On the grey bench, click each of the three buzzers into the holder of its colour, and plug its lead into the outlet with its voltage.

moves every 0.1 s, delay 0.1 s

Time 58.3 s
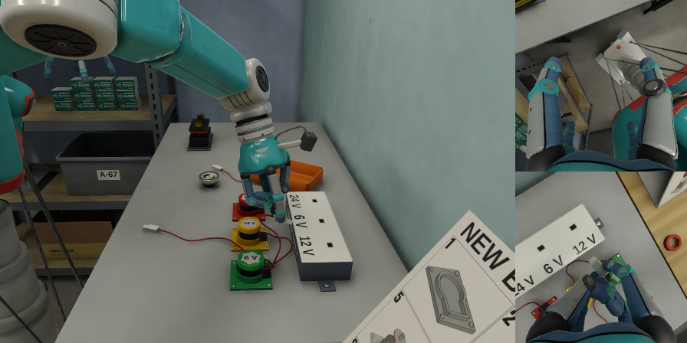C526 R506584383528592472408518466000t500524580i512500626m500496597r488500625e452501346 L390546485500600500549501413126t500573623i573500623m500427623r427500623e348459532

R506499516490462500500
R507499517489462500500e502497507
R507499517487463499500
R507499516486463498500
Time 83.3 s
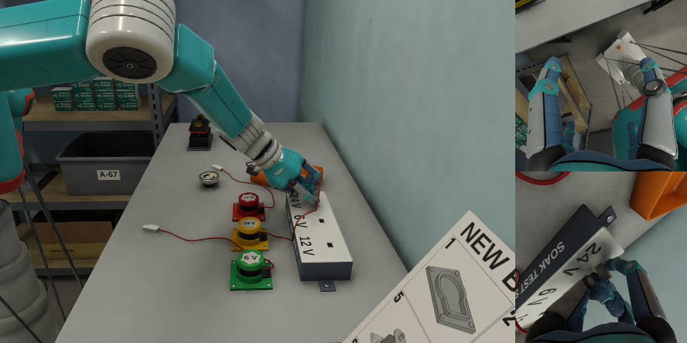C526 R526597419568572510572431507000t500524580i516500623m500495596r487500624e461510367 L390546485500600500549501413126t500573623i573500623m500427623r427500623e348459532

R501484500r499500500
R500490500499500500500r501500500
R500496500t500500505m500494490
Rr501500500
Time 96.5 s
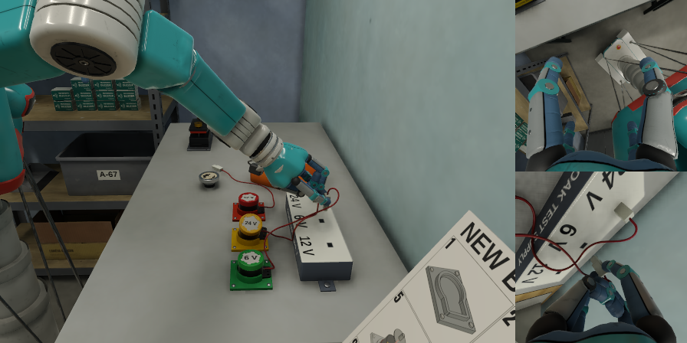C526 R527586400574567503567426501000t500524580i511500626m500495596r487500626e456506351 L390546485500600500549500413126t500573623i573500623m500427623r427500623e348459532

hold
R498504501498504498500
R496510502496508497500
R496511502496509497500
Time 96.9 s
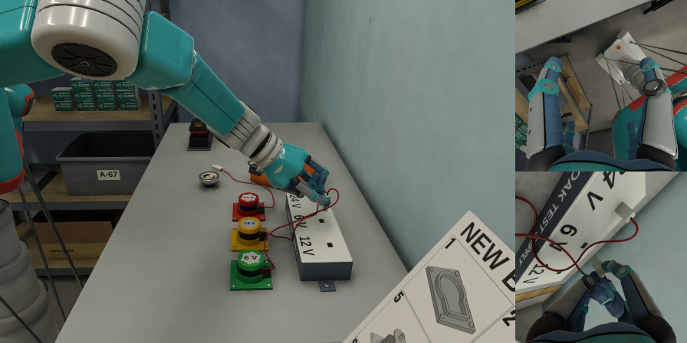C526 R527586400575567502567425501000t500524579i511500626m500495596r487500626e456507352 L390546485500600500549500413126t500573623i573500623m500427623r427500623e348459532

R497508501497507498500
R498504500498504499500
R499500500
hold
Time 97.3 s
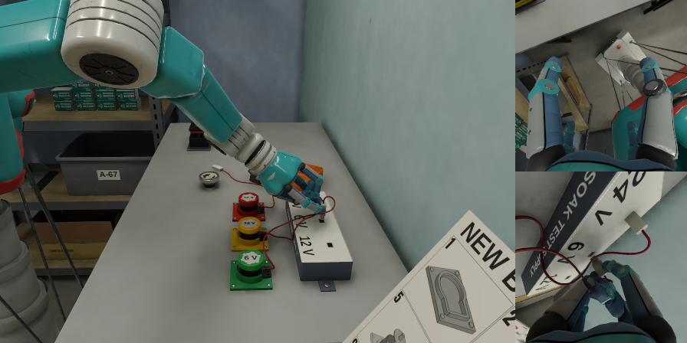C526 R526591401577564490564423498000t500524580i511500626m500495596r487500626e459510358 L390546485500600500549501413126t500573623i573500623m500427623r427500623e348459532

hold
hold
R499500499501496499500
R499502498502493499500
R499504498501495499500
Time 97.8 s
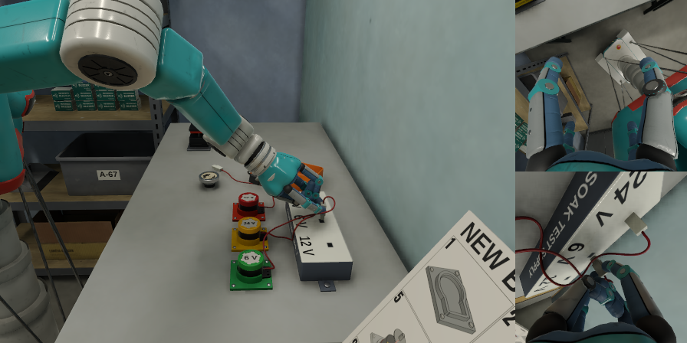C526 R526592401577563493563422499000t500524579i511500626m500495596r487500626e459510357 L390546485500600500549500413126t500573623i573500623m500427623r427500623e348459532

R499505500
R499505500500499500500
R499505500
hold
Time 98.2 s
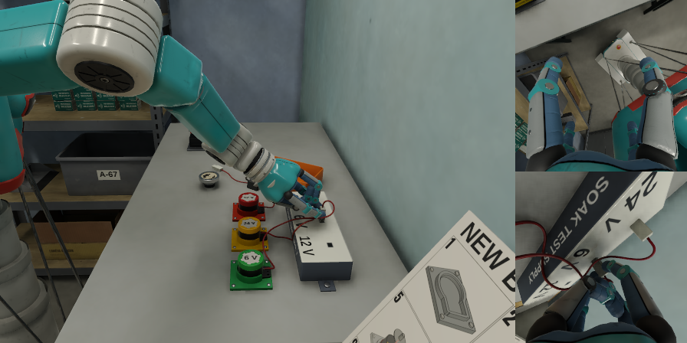C526 R526594401578563496563422501000t500524580i511500626m500495596r487500626e459512355 L390546485500600500549500413126t500573623i573500623m500427623r427500623e348459532

hold
hold
R500501499
hold
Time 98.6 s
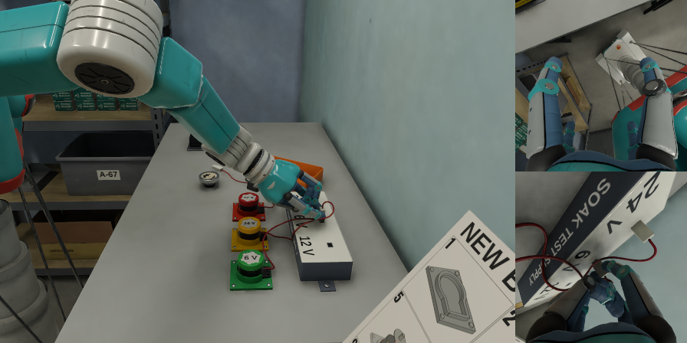C526 R526594401578563496563422501000t500524580i510500626m500495596r487500626e459512355 L390546485500600500549500413126t500573623i573500623m500427623r427500623e348459532

hold
R500504499
R500507499
hold
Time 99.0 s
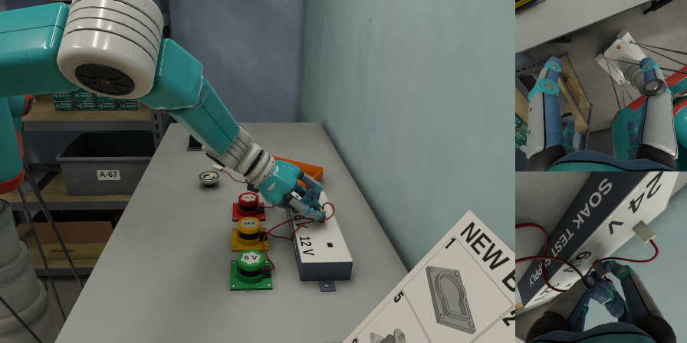C526 R526595401578562496563422501000t500524579i510500626m500495596r487500626e459513355 L390546485500600500549500413126t500573623i573500623m500427623r427500623e348459532

hold
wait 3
R499499500
R499496500
hold
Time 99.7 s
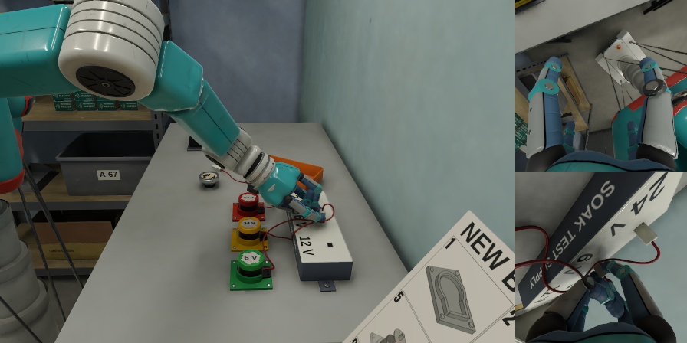C526 R526595401578562496563422501000t500524579i510500626m500495596r487500626e459513356 L390546485500600500549500413126t500573623i573500623m500427623r427500623e348459532

R500497500
hold
hold
Ri502500500r494500500
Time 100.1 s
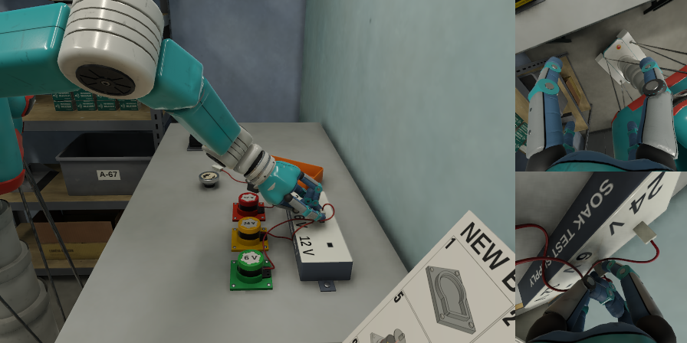C526 R526595401578563496563422501000t500524580i510500626m500495596r487500626e459513355 L390546485500600500549501413126t500573623i573500623m500427623r427500623e348459532

Rt500499504i504500500
Ri505500500r494500500
Ri503500500r494500499
R499499499i501500499r499500498
